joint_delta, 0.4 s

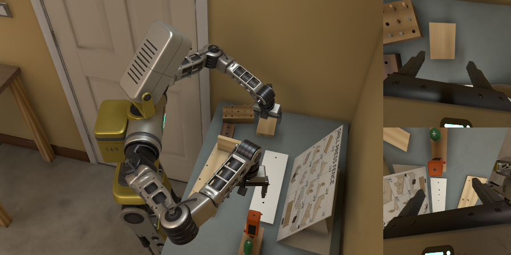R joints 122 58 -105 112 -70 95 142, 390 -250 316, 0 0 -100, -100 0 0, 104. L joints 83 43 -97 86 -113 84 112, 528 290 118, 16 31 -94, 90 -43 1, 92. Torso joints 471. Base. Camera 302 -1019 1445, -6 69 -73, 100 4 -5

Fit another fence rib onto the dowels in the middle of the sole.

R503499502498503504499500 L461504486384506449510500 T497 B500500500
